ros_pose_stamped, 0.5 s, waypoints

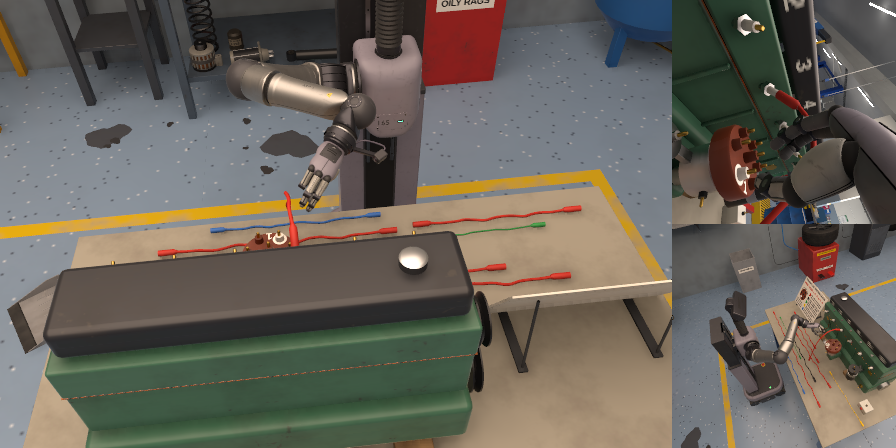R 556 -231 300, 27 -54 -80, 85 -26 46, 25, tips 13 21 104, 20 58 105, 5 59 105, -9 34 55. Base. Camera 1390 -229 1102, -69 4 -72, 9 99 -4
pose: {position: {x: 0.5560, y: -0.2313, z: 0.3000}, orientation: {x: 0.794, y: 0.518, z: -0.039, w: 0.316}}
gripper: {position: 0.0254}
thumb: {thumb_x: 0.0128, thumb_y: 0.0205, thumb_z: 0.1043}
index: {index_x: 0.0197, index_y: 0.0584, index_z: 0.1054}
middle: {middle_x: 0.0049, middle_y: 0.0586, middle_z: 0.1051}
ring: {ring_x: -0.0087, ring_y: 0.0339, ring_z: 0.0552}
base: {forward: 0.0000, left: 0.0000, turn_left: 0.000}

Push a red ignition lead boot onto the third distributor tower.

pose: {position: {x: 0.4902, y: -0.2273, z: 0.1996}, orientation: {x: 0.622, y: 0.699, z: -0.218, w: 0.276}}
gripper: {position: 0.0258}
thumb: {thumb_x: 0.0128, thumb_y: 0.0200, thumb_z: 0.1046}
index: {index_x: 0.0197, index_y: 0.0591, index_z: 0.1058}
middle: {middle_x: 0.0049, middle_y: 0.0582, middle_z: 0.1049}
ring: {ring_x: -0.0087, ring_y: 0.0339, ring_z: 0.0550}
base: {forward: 0.0001, left: 0.0000, turn_left: 0.000}
